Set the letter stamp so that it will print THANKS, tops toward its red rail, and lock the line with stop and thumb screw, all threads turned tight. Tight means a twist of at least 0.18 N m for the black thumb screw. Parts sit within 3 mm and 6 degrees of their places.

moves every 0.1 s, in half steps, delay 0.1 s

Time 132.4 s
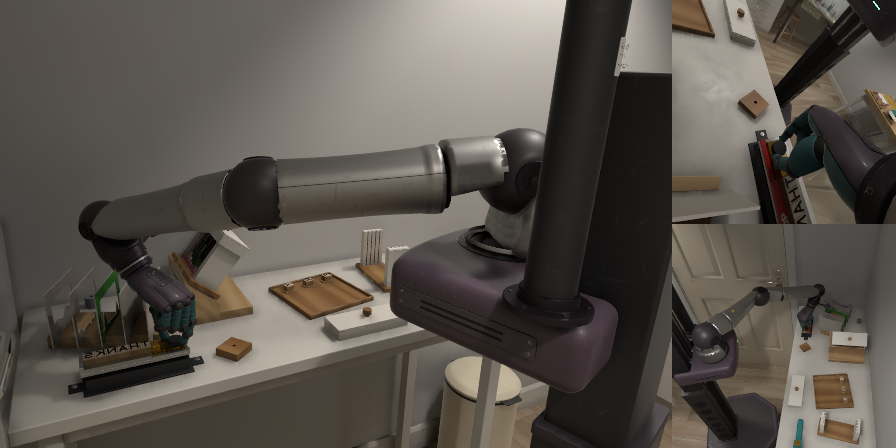C517 R431620453500600500597500476014t514527624i515565626m506545562r490543556l478542551e476543415

Rt501497500m500500504r500498504l501498503
Rm500499506r500497505l501497504
Rm500500506r500499506l501499505
R504496500m500499504
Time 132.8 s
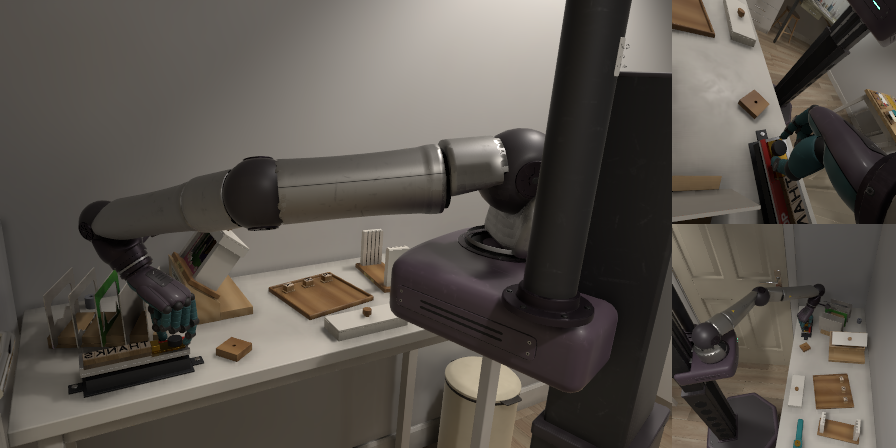C517 R431620453500600500597500476019t515523624i515571626m506545567r490541560l479539555e476543415

R504490500i500499500m500501503r500501503l500500503
R503486499500488500500m500500502r500500502
R503482499500466500500m500500502r500500502l500500502
R504484500500436500500m500500502
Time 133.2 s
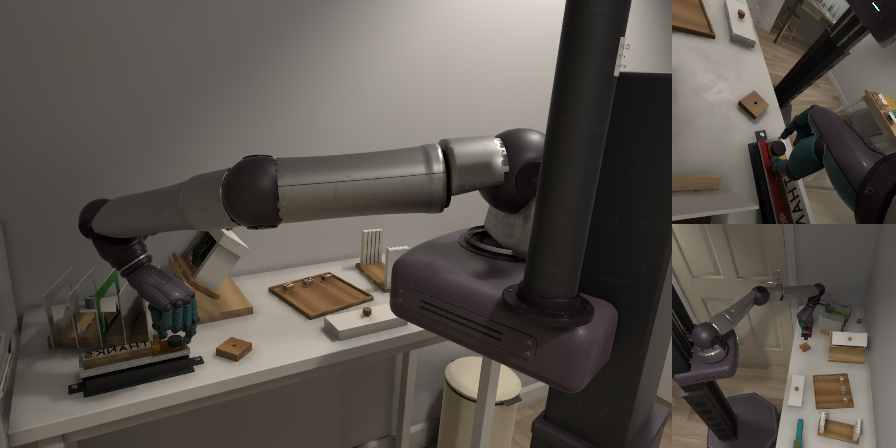C517 R431618453500600500598500480019t515523624i515570626m506545571r490541564l478539558e476542413

R504488500502406501500m500500502r500499501
R503492499502384501500r500499501e521508370
R503496499502374501500m500499501e536510356
R502496501503372499500m500499501
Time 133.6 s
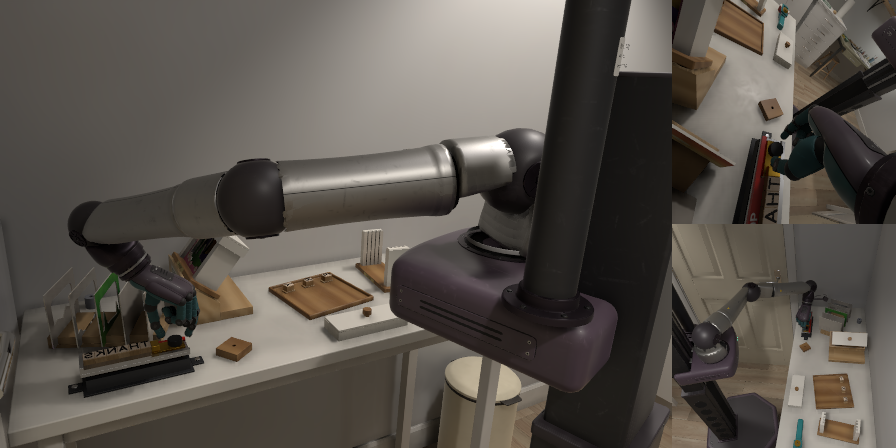C517 R431617453499600500592501539019t515523624i515570626m506544573r490540566l478539559e480542391

R503498504503372499500e557502367
R501500503503372499500
R502506501503372499500
R502510501502380501500e539462433
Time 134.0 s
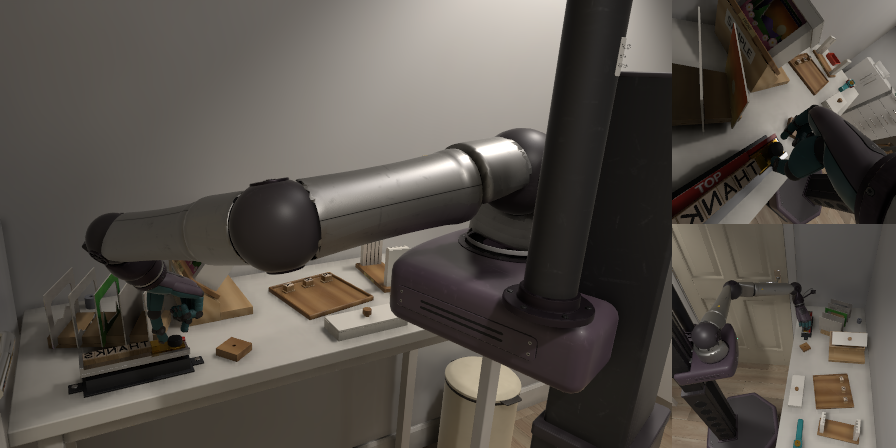C517 R431617453500600499536501593019t515523624i515570626m506544574r490540566l478539559e490539370

R503512499504400502500e524454461
R504510502504430502500
R503506499504462502500
hold
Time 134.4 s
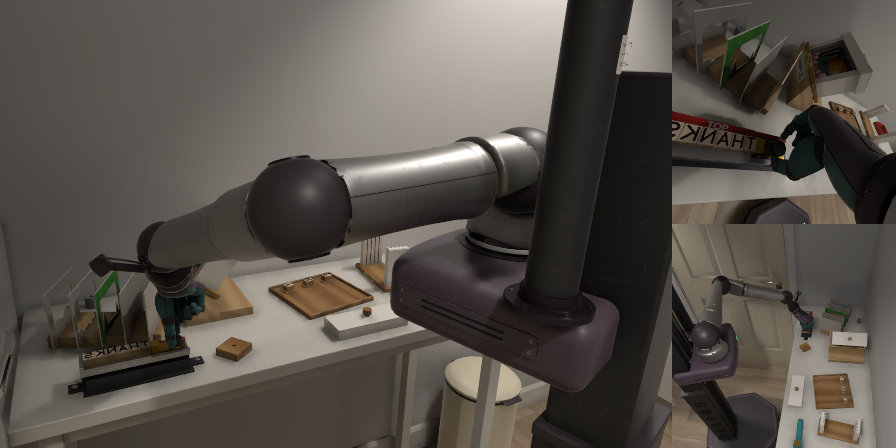C517 R431619453500600500477500597019t515523624i515570626m506544574r490540566l478539559e492531366

hold
hold
Rt500505500i500494500
hold
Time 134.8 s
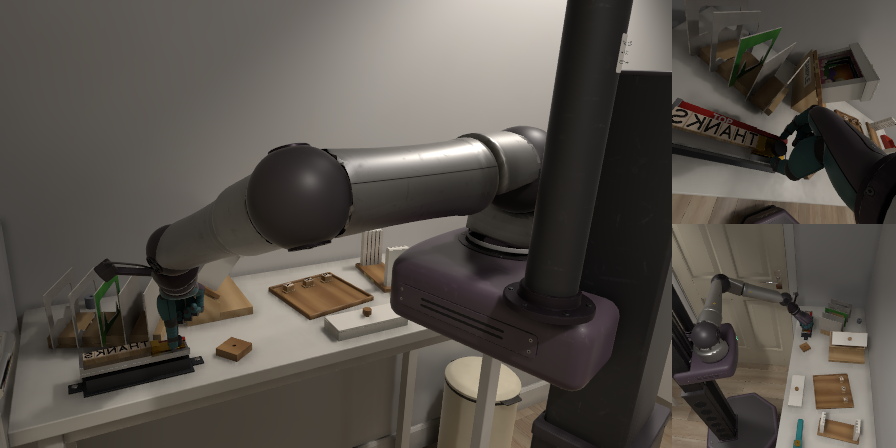C517 R431620453500600500476499597015t515525624i515567626m506543574r490540566l478539559e493531366

Rt500505500i500493500
Rt499504500i500493500
Rt500502500i501496499
Rt500507498i501491497m500500499r500500498l501500499
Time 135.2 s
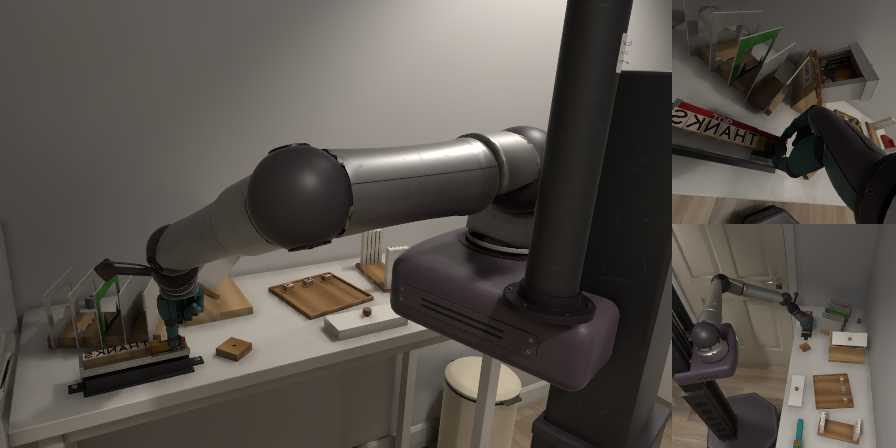C517 R431620453499600500476499597011t515527625i515564626m506544574r490540566l479539559e493531366

Rt501513496i502486495m500500497r500500497l501500497
Rt501515496i502485495r500500497
R503498499500502500500t501516496i503485495m500500497r500500497l501500497
R504498500500522500500t501515496m500500497r500500497
R504498500500548500500m500500497r500500497l500500498
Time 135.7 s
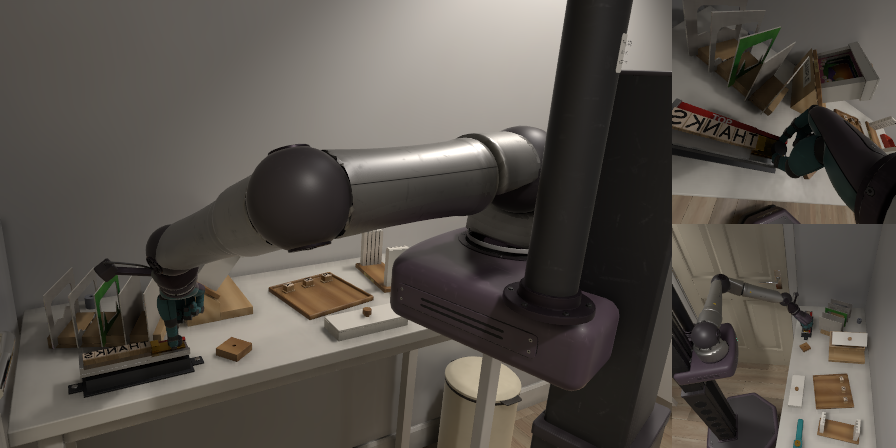C517 R431620453500600500484500599010t515528624i516563626m507544569r490540561l479539555e493532365

R503498499499582502500m500500497r500500497l500500498
R503498499497610501500e472562551
R504498500500626500500t503515496i501485495m500500497r500501497l500501498
R504498500500630500500
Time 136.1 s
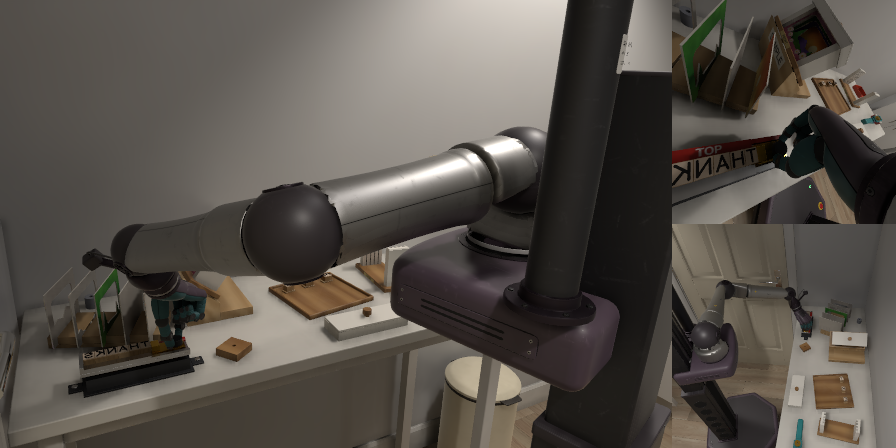C517 R431620453499600500540501592010t513528624i516563626m507544567r490540559l479540553e489543373

R504498500498630499500t504515496m500500497l500501498
R504498500498632499500e447500649
R504498497497632501500m500501498r499501499l500501499
R504498497497628501500
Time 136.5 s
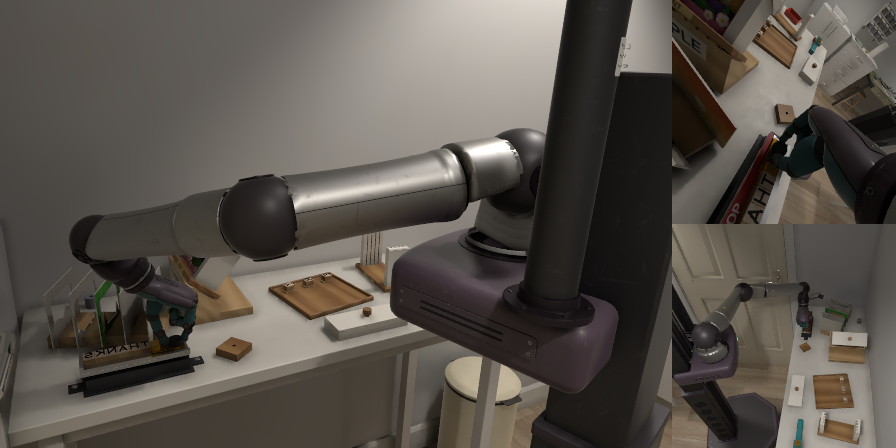C517 R431620453499600501595500532010t514528624i515563625m507544564r490541557l478541551e479543397

R503496499497612501500
R501496498497590501500t503515496r500502499
R501496498497556501500
hold
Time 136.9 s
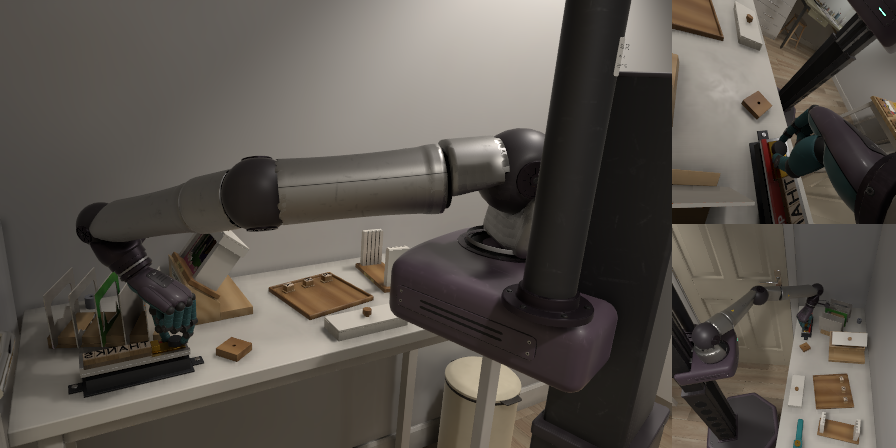C517 R431620453500600501597500474011t515528624i515563625m507545563r490543556l478542551e476542415

R503498499497508501500
hold
hold
Rt503512497i502488497
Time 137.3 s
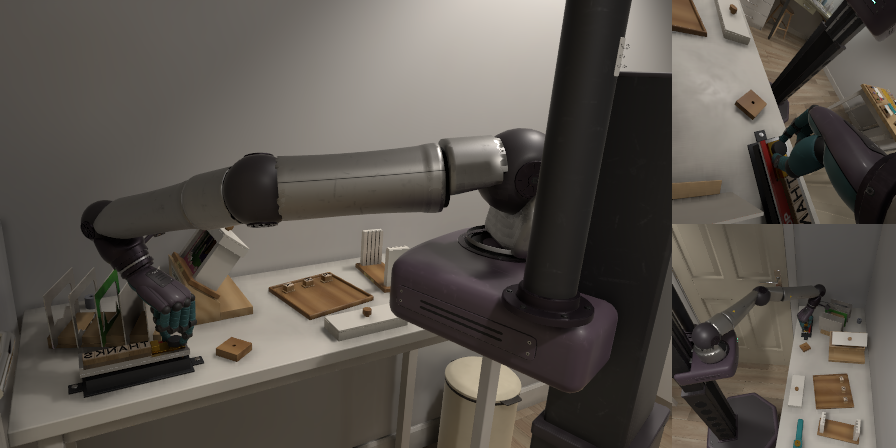C517 R431620453500600500596500471011t515528624i515563626m507545563r490543556l478542551e476542416

Rt501505499i501495499
Rt500499500i500501500
Rt500497500i500503500
Rt500495500i500504500
Rt500495500i500506500m500501503r500499502l500499503
Rt500498500m500500506r500498506
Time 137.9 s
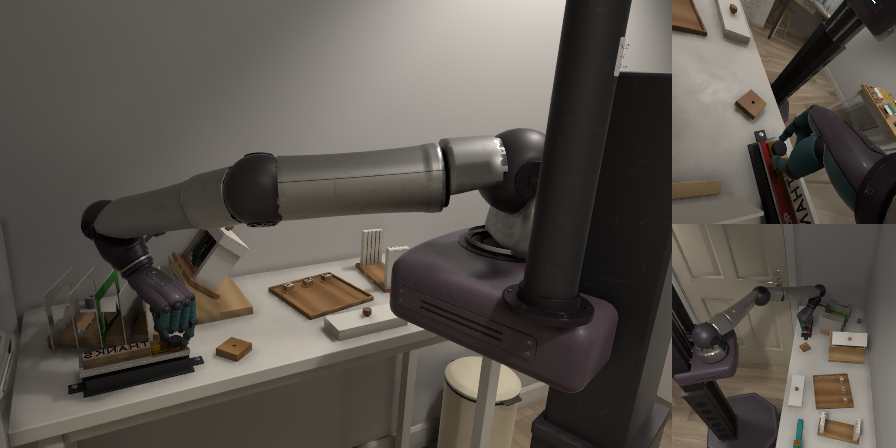C517 R431620453500600500596500471020t515522625i515569626m507545565r490542557l478541553e476542416

Rr500499504l501498506
R503496499m499500506
R503494499m499499505r500498504l500500503
R503488499502498501500i500499500m500499504l500500502
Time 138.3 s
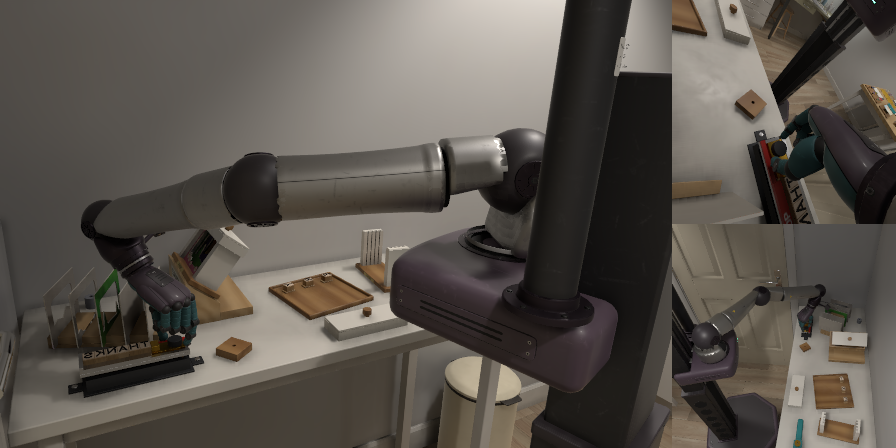C517 R431619453500600500596500471020t515523624i515571626m506544572r490540563l478540558e476541416

R504484500502478501500m500499503l500500502e501500473
R504480500500450500500r500500502e501504453
R503486499500416500500e506508419
R502492501500390500500r500501501e517506386
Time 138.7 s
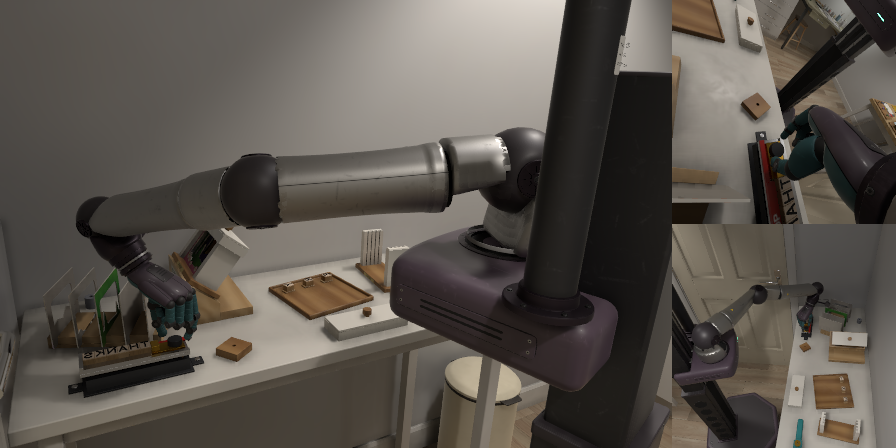C517 R431617453499600500600501506019t515523624i515570626m506543574r490540565l478539559e477541408

R502496501502374501500r500501501e530506359
R502496501503368499500
R504496502503368499500e554506356
R504498502503368499500
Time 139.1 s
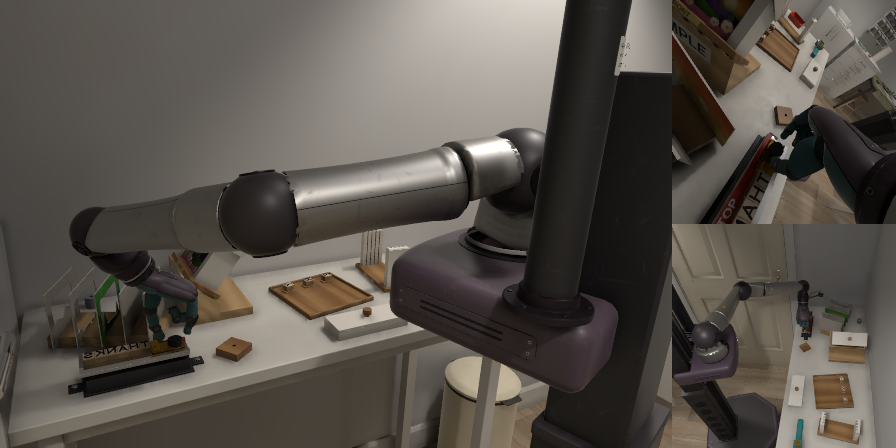C517 R431617453499600499571501570019t515523624i515570626m506543574r490540566l478539559e483542382

R504502502503368499500
R502508501503370499500e550470413
R503512499504386502500
R504514502504410502500
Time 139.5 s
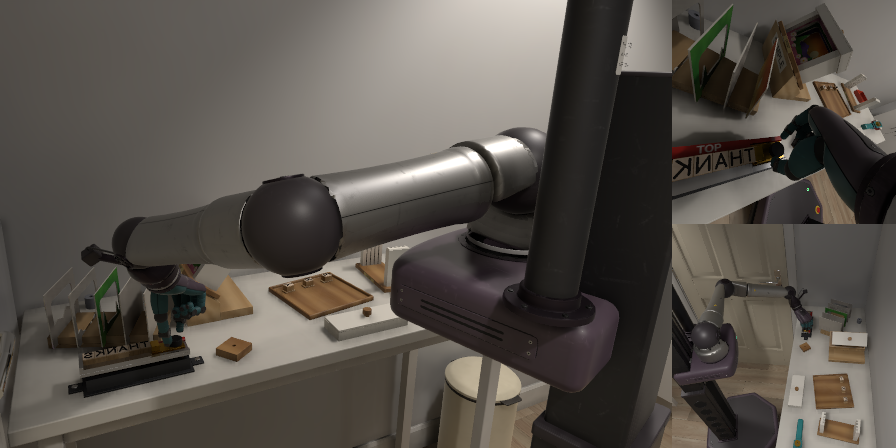C517 R431618453500600499499501600019t515523624i515570626m506543574r490540566l478539559e492537366

R504510500504444502500
hold
R503500499
hold
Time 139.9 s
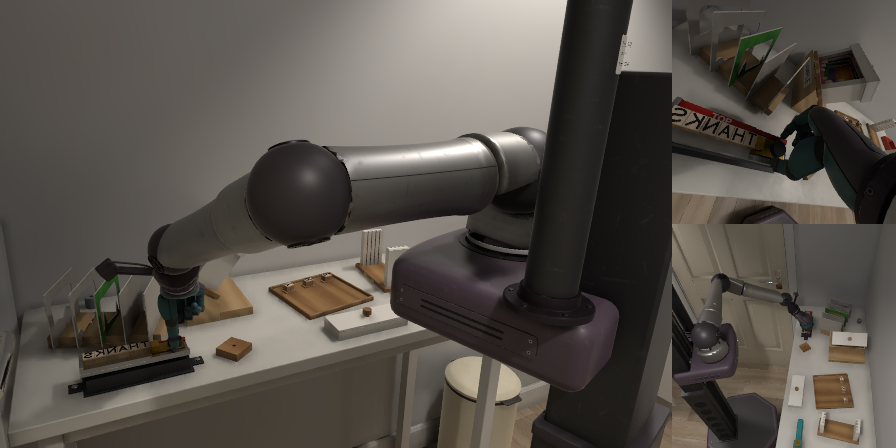C517 R431620453500600500474500597019t515523624i515570626m506543574r490540566l478539559e492530366

hold
Rt500505500i500493500
hold
Rt500505500i500493499
Rt500500499i500493500
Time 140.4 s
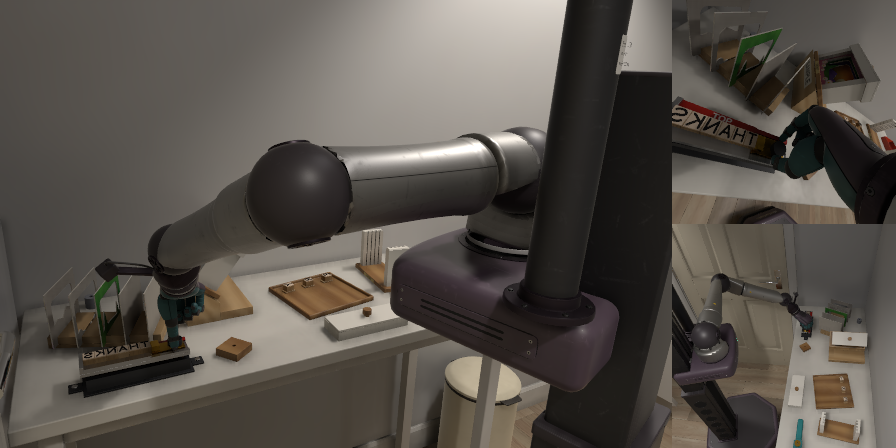C517 R431620453500600500474500597013t515526625i516564626m506543574r490540566l478539559e492530366

Rt500501500i500497500
Rt501507499i501494498m500500499r500500499
Rt501513497i502489496m500500497r500500497l501500498
Rt501517496i502486495
R503498499500502500500m500500497r500500497l501500497
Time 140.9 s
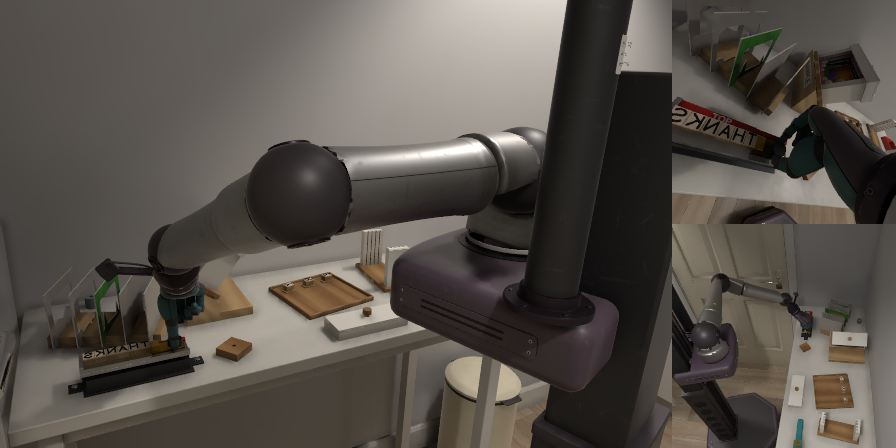C517 R431620453500600500474500597011t515527624i516562626m506544572r490540564l479539558e492530366

R503498499500522500500t501516496i502485495m500500497r500500497
R503498499500548500500m500500497r500500497l500500498
R503498499499584502500m500500497r500500497l500500498e494576515
R504498500499610502500
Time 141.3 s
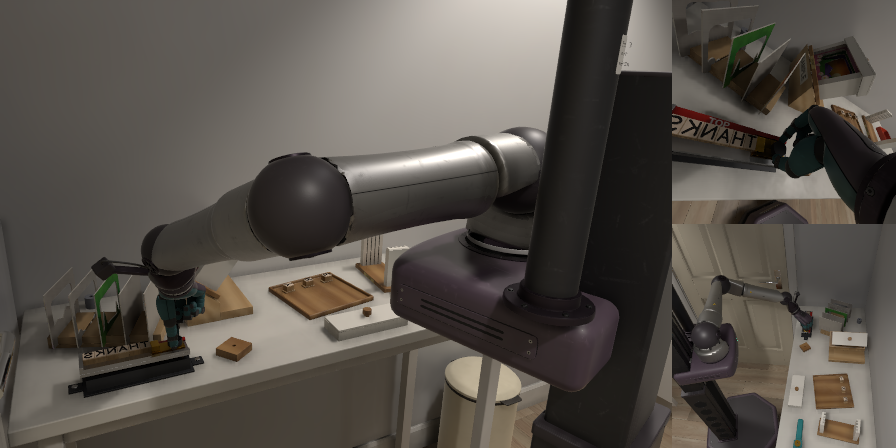C517 R431620453499600500501500600010t514528624i515562626m506544569r490540560l479540555e492538366

R504500500500624500500t503515496m500500497r500501497l500501498
R504498500498630499500e444522609
R505498498498632499500m500500497l500501498
R504498497498632499500m500500497r499501498l500501498
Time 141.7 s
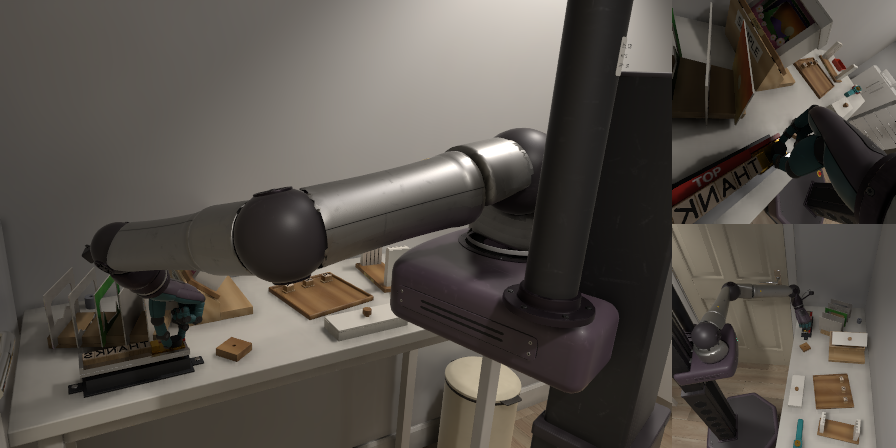C517 R431620453499600500565500576010t514528624i515562626m506544566r490541558l479541553e484544383

R503498499498632499500
R503498499497628501500
R503498499497612501500t503515496m500501499r500502499e482498627
R503498499497590501500
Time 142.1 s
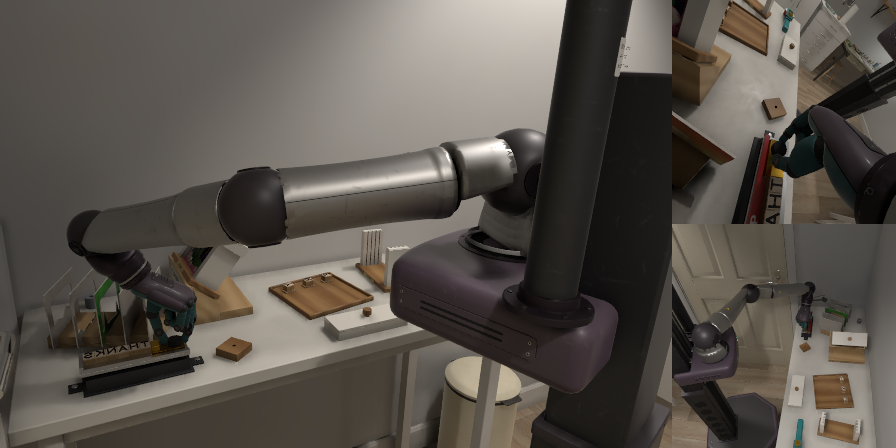C517 R431620453500600501600500505010t514528624i515562626m506544563r490542556l478541551e477543408

R503498499497556501500
hold
hold
hold
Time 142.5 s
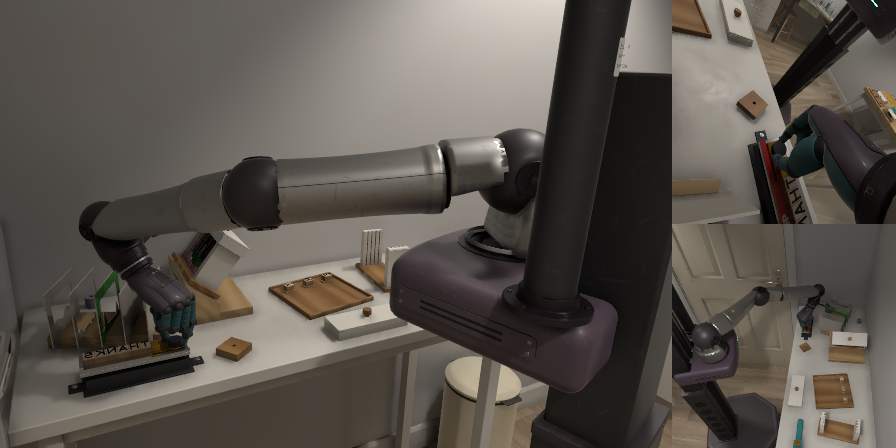C517 R431620453500600501596500473011t514528624i515562626m506545563r490543556l478541551e476542415

Rt503512497i502488497
Rt501505499i501495499
Rt500499500i500501500
Rt500497500i500503500
Rt500495500i500504500
Rt500494500i499507500m500500502r500499502l500499503
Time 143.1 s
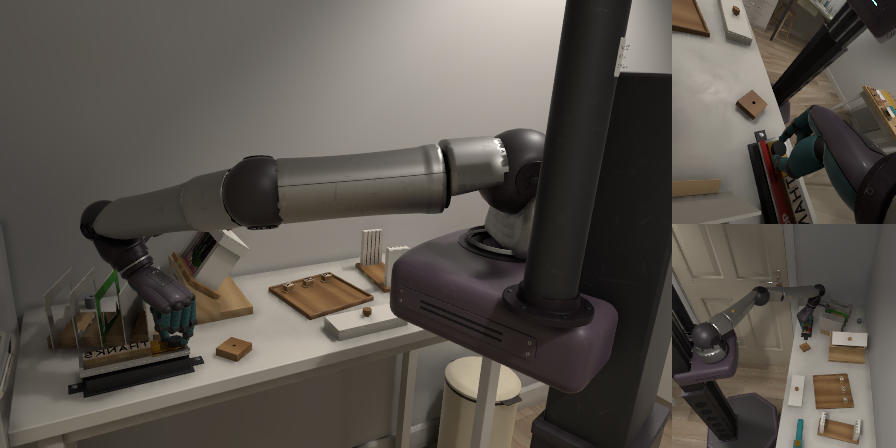C517 R431620453500600500596500473015t514525625i516565626m506545563r490543556l478541551e476542415

R503498499t500498500m500498507r500498506
Ri500503500m500499509r500498504l501497504
Rm500499507r500497504l501499504
R503494499t500501500m500500505r500498504l501499504
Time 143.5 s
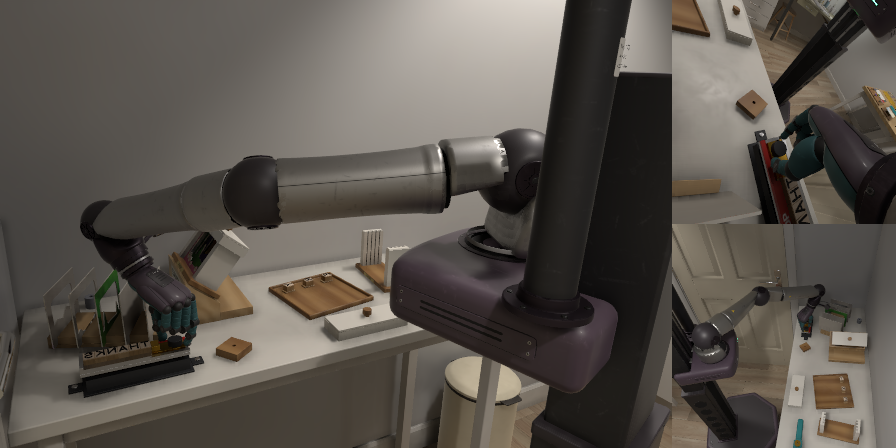C517 R431620453500600500596500473020t514522625i515571626m506543570r490541560l478539555e476542415

R503488499500498500500t501501500i500499499m500500502l500501503
R503482499500478500500m500501502l500500502
R504482502500452500500r500501502
R504486502500416500500m500500501e510504416
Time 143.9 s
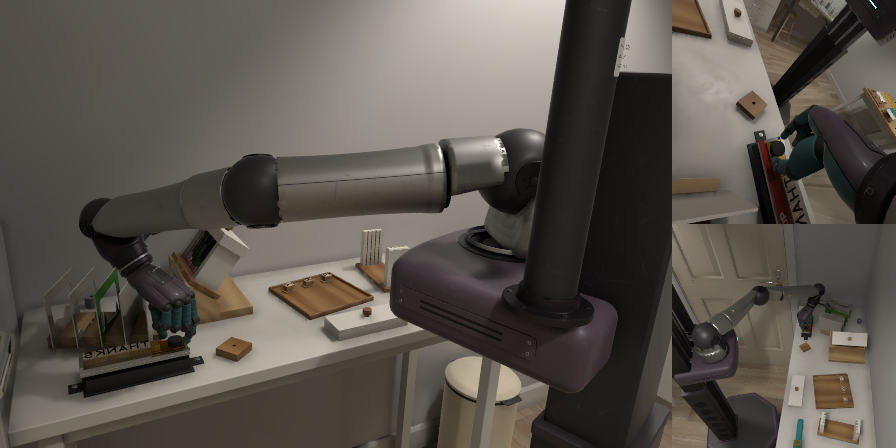C517 R431617453500600500599500485019t515523625i515570625m506544574r490539565l478539559e476541412

R503492499500390500500e521508379
R503494499502374501500e528510358
R502496501502370501500
R504496502503368499500e552506360
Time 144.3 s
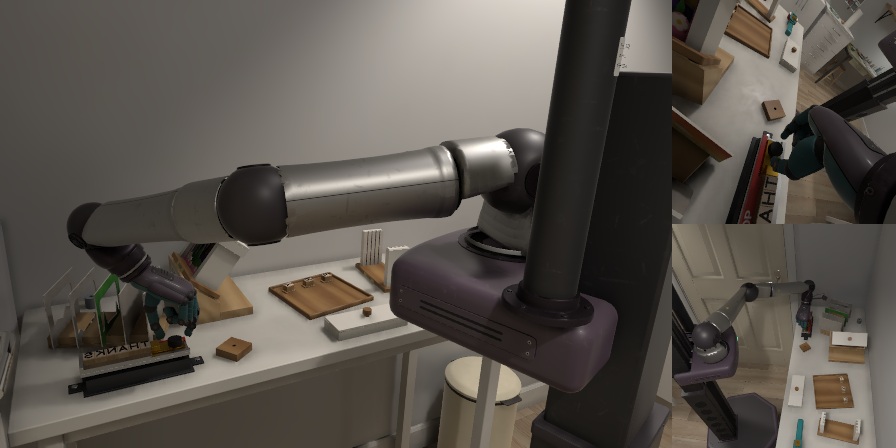C517 R431617453499600499583501555019t515523625i515570625m506543574r490540566l478539559e481542388

R502498501503368499500
R502502501504368500500
R502508501504370502500e550468413
R504512502504386502500e531454448
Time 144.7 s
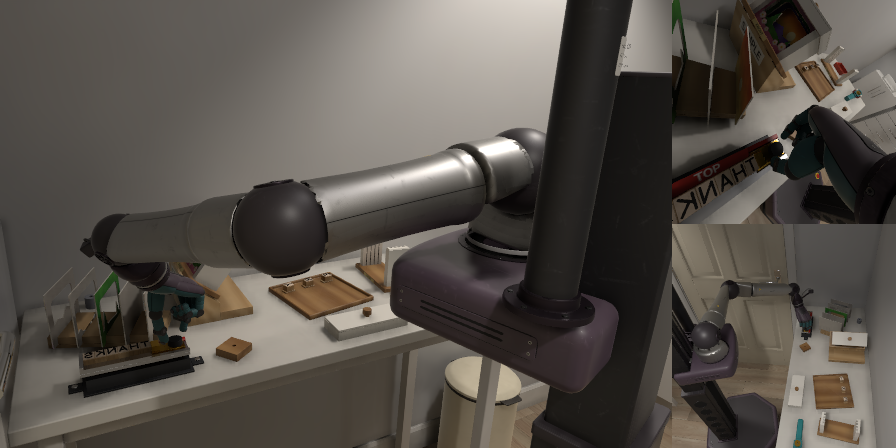C517 R430617453500600499515501599019t515523625i515570625m506543574r490540566l478539559e491539368

R504514502504410502500e513446477
R504508502504444502500e502454496
hold
R503500499
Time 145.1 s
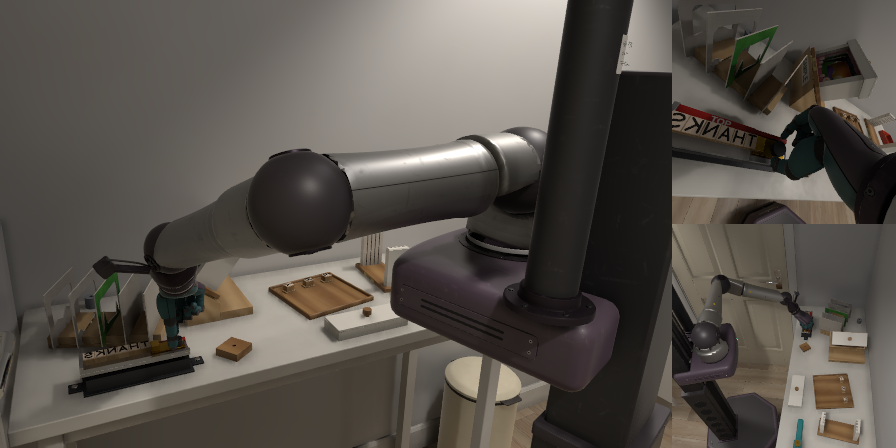C517 R431619453500600500474500597019t515523625i515570625m506543574r490540566l478539559e493530366

hold
R503500499500500500500
hold
Rt500505500i500497500
hold
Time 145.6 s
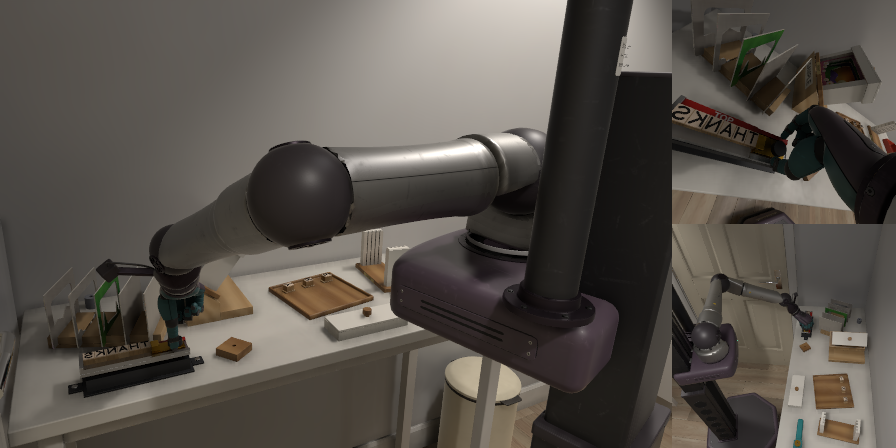C517 R431620453499600500472499596017t515524625i515570625m506543574r490540566l478539559e493530366

Rt500505500i500496500
Rt499500500i500496500
Ri500496500
Ri500496500
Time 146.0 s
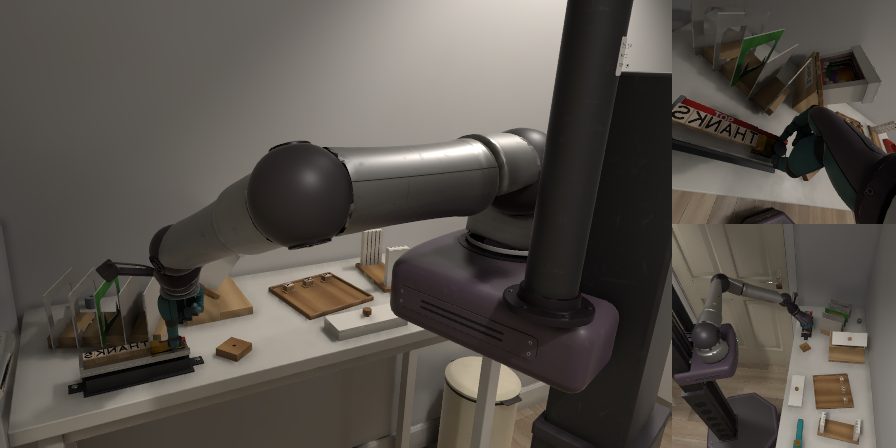C517 R431620453499600500473499596013t515526625i516564625m506543574r490540566l478539559e493530366

Ri500496500
Rt500505499i500498499
Rt501511498i501493498m500500498r500500498l501500499
Rt502516496i502488496m500500497r500500497l501500497
R503498499500502500500t501515496i502487496m500500497
R502498501500522500500t501515496i502487496m500500497r500500497l501500497
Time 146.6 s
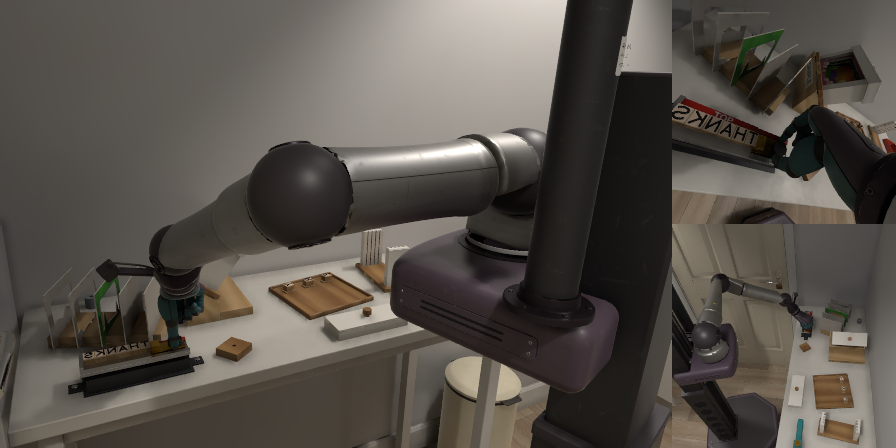C517 R431620453499600500473500596010t515528624i516563625m507543572r490540563l479539557e493531365

R504498502500550500500m500500497r500500497
R504498500500584500500m500500497l500500498
R504498500500610500500m500500497r500500497l500500498
R504498500500624500500e456546579
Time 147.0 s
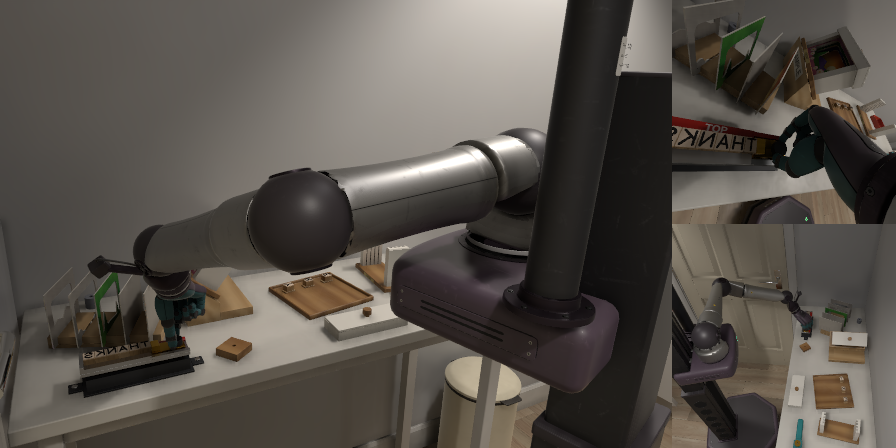C517 R431620453500600500508500600010t514528624i516563625m507544568r490540560l479539554e491541368

R504498500500630500500t503514496m500500497r500501497l500501498
R505498498500632500500
R505498498497632501500m500500497e446504644
R505498498497632501500m500501498r499501499l500501499
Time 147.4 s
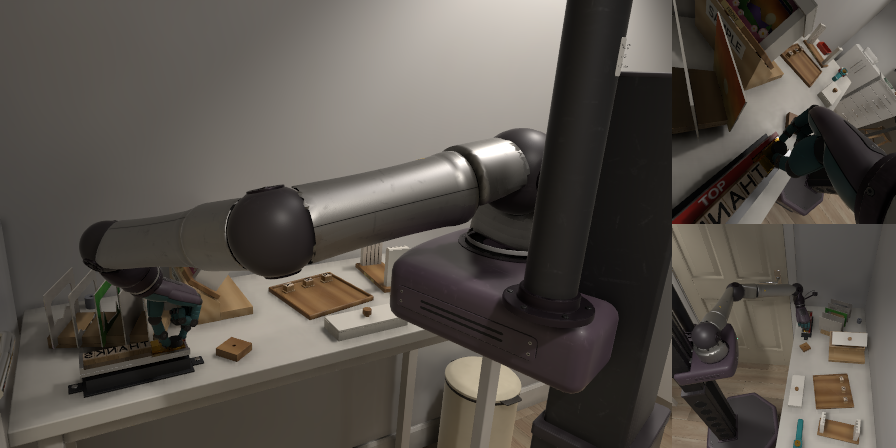C517 R431620453499600501584500554010t515529624i516563625m507544565r490541557l479540552e481544389

R505498498497628501500
R503496499497612501500
R503496499497590501500m500501499r500502499l500501499
R503496499496556503500
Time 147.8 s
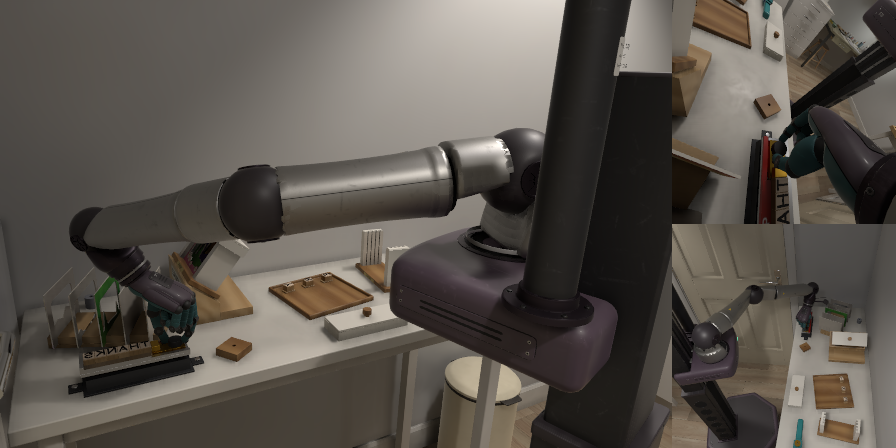C517 R431620453500600502600500492011t514528624i516563625m507545563r490541557l478541551e477543412

R501496498496528503500
hold
hold
hold
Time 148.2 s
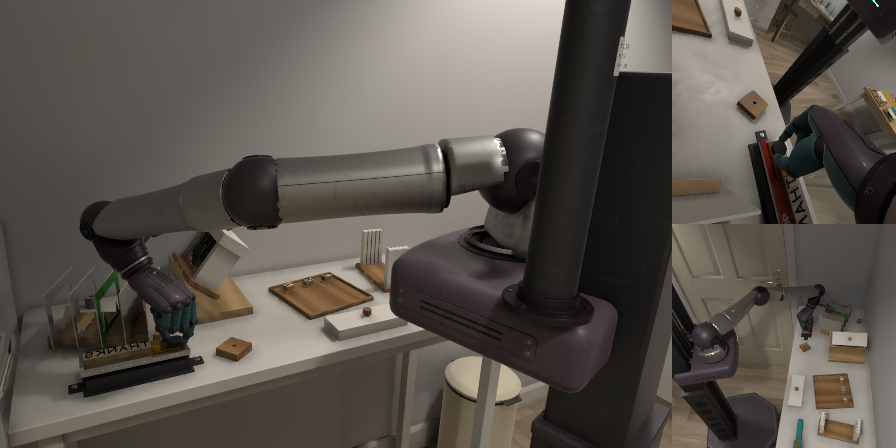C517 R431620453500600500596500473011t514528624i516563625m507545563r490543556l478542551e476542415

hold
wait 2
Rt504515496
hold
R503496499
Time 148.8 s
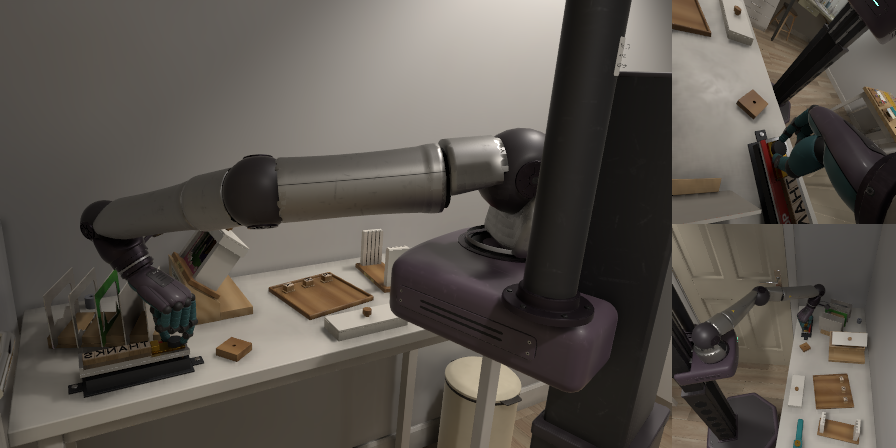C517 R431620453500600500596500473011t515528624i516563625m507545563r490543556l478542551e476542415

hold
hold
Rt501508498i500493498
Rt500501500i500499500
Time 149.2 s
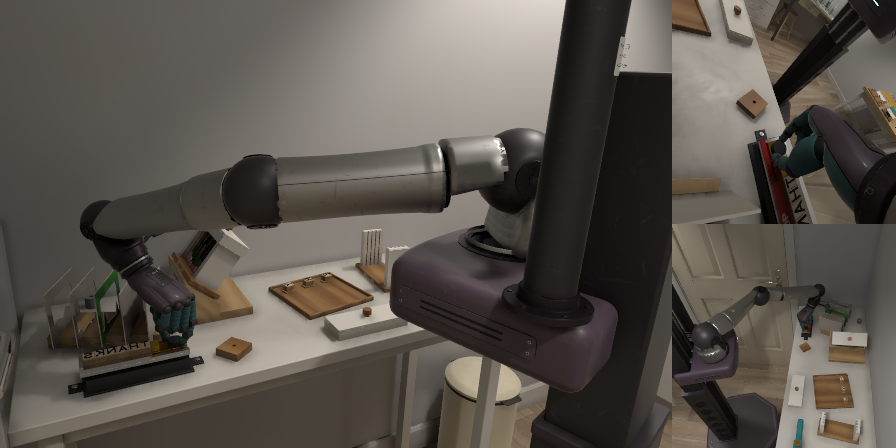C517 R431620453500600500596500474011t516528624i516563625m507545563r490543556l478542551e476542415

Rt500498500i500502500
Rt500496500i501504500
Rt500496500i500504500
Rm500500501
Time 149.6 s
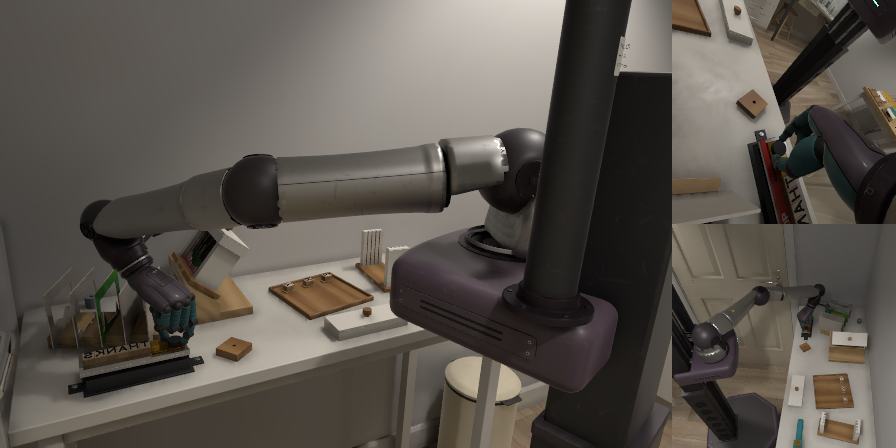C517 R431619453500600500596500473017t515524625i516567625m507545563r490543556l478542551e476542415

Ri499502500m500499505r500499502l500499501
Rm500499506r500498506l501498505
R503496499i500501500m500500506r500499505l500498504
R503492499i500501500m500500506r500497504l501499506
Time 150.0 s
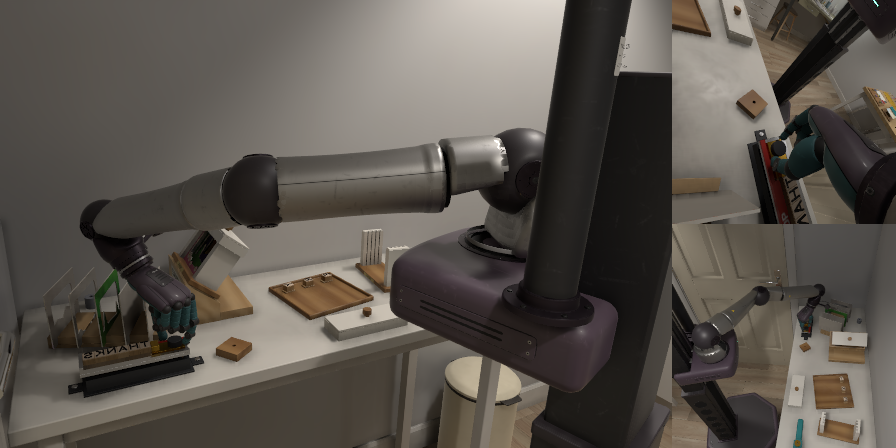C517 R431619453500600500596500473019t515523625i515569625m507544569r490541561l478540554e476542415

R503486499500488500500m500499504r500498504
R504482500500464500500m499499504l501500504
R504482500500432500500l500500502e505504432
R503488499502402501500r500501501e512510395
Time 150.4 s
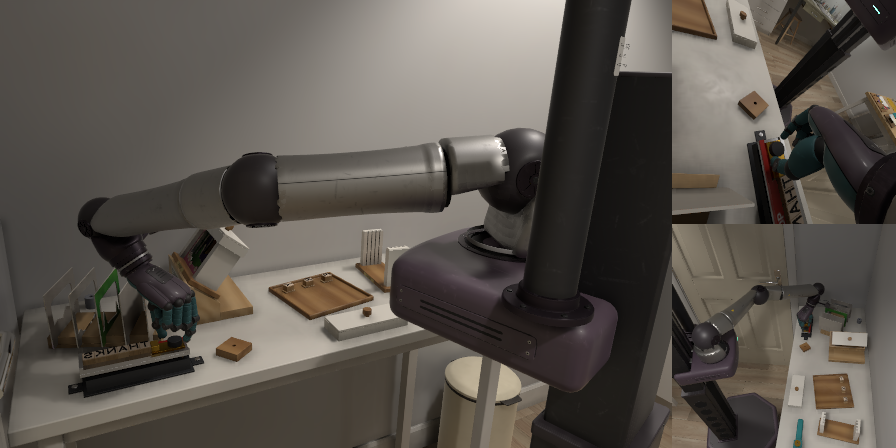C517 R431617453499600500599500487019t515523625i516570625m506543573r490539564l479539559e477541409

R503494499502382501500r500501501e525512368
R502496501503372499500r500501501
R504496502503368499500
R504496502503366499500e557502364
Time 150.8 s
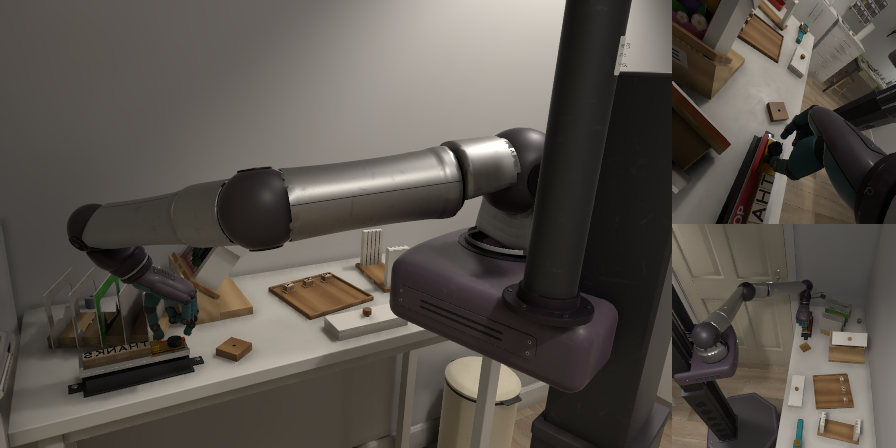C517 R431617453499600499576501565019t515523625i516570625m506543574r490540566l478539559e483542385

R502500501503366499500
R502506501504368500500e557482401
R502510501504378502500
R504512502504398502500
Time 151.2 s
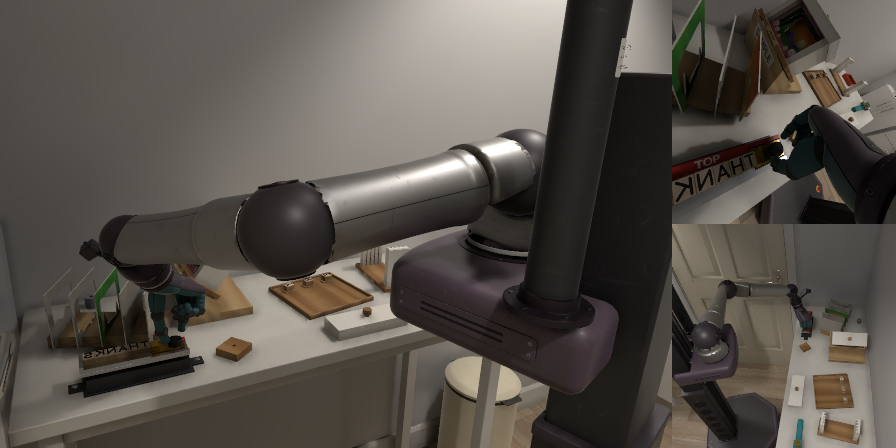C517 R430618453500600499504501600019t515523625i516570625m506543574r490540566l478539559e492538366

R504512502504426502500e505442491
R504506502504460502500e500468500
hold
R503498499
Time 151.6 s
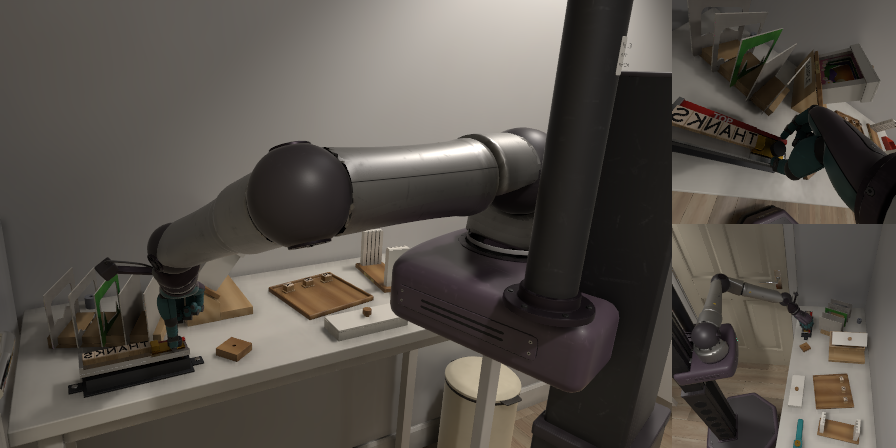C517 R431619453499600500472499596019t515523625i516570625m506543574r490540566l478539559e493530366

R503498499500500500500
hold
Rt500506500i500496500
hold
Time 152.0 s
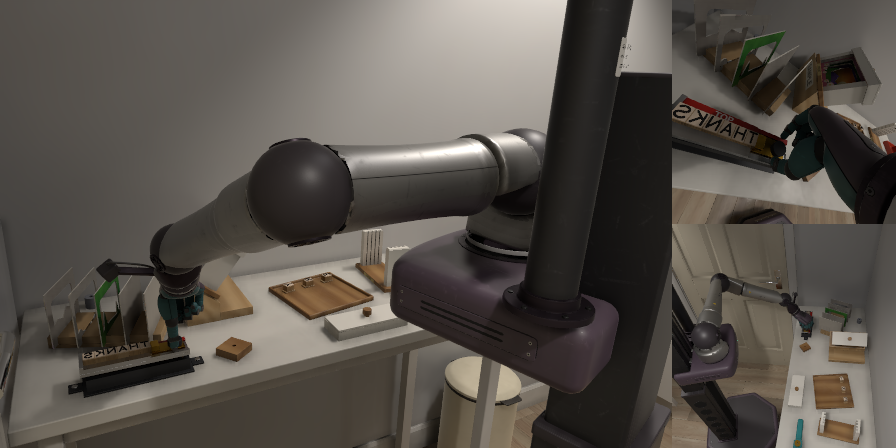C517 R431619453500600501471499596017t515524625i516570625m506543574r490540566l478539559e493530366

Rt500506500i500495500
Rt499500500i500495500
Ri500495500
Rt500502499i500499499
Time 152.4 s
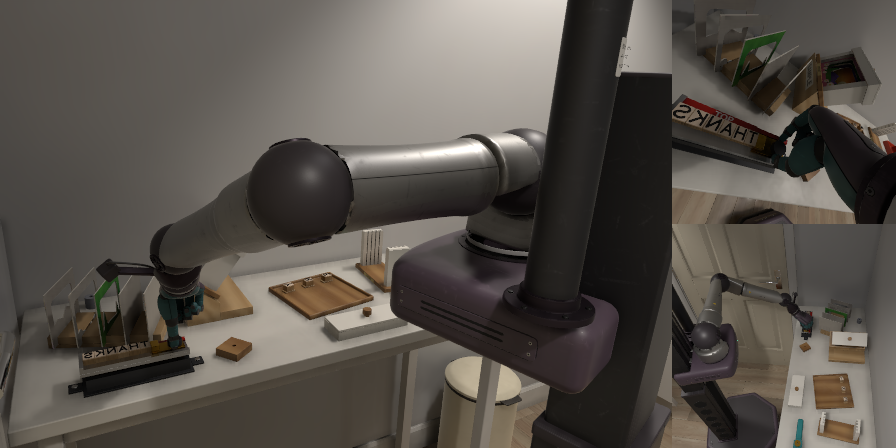C517 R431619453500600501471499596012t515526625i516564626m506543574r490540566l478539559e493530366

Rt500509498i500494498m500500499l501500499
Rt501515496i501488496m500500497r500500497l501500497
Rt501519495i502484495
Rm500500497r500500497
R503498499500512500500t501517495m500500497r500500497l500500498
